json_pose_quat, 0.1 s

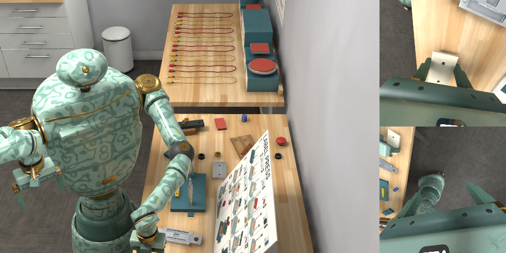R 360 -278 1143, 0 0 -100, 0 -100 0, 110. L 537 -30 845, 1 0 -100, 66 75 1, 55. Base. Camera 1437 -407 2147, -68 41 -61, 54 84 -3
{"right": {"position": [0.360, -0.278, 1.143], "rotation": [0.001, -1.000, 0.000, 0.001], "gripper": 0.110}, "left": {"position": [0.537, -0.030, 0.845], "rotation": [0.005, 0.355, 0.935, 0.001], "gripper": 0.055}, "base": [0.000, 0.000, 0.000]}

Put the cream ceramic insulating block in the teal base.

{"right": {"rotation": [0.000, -1.000, 0.000, 0.000]}, "left": {"position": [0.516, -0.011, 0.868], "rotation": [0.000, 0.468, 0.884, 0.003], "gripper": 0.045}, "base": [0.000, 0.000, -0.001]}
